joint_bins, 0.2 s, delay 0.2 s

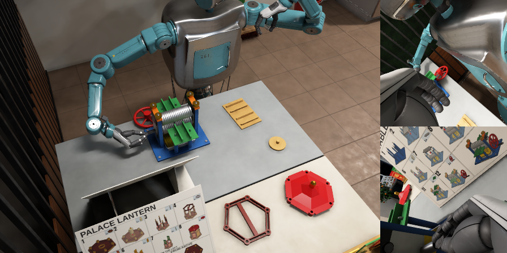R joints -3 77 -8 68 163 -73 5, 419 -460 101, 0 100 0, 86 0 -52, 0, tips 13 49 122, 21 53 125, 3 52 126. L joints 96 49 -27 122 136 -102 -7, 285 192 372, 0 0 -100, 18 98 0, 38, tips 15 -20 124, 21 -74 125, 4 -73 125. Torso joints 237. Base. Camera 1349 -647 1246, -59 26 -76, 40 91 0

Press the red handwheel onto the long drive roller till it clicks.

133 127 126 125 126 126 130 0 128 128 128 128 128 128 128 128 128 128 128 128 128 128 128 128 102 128 128 128 128 128 128 128 128 128 128 128 128 128
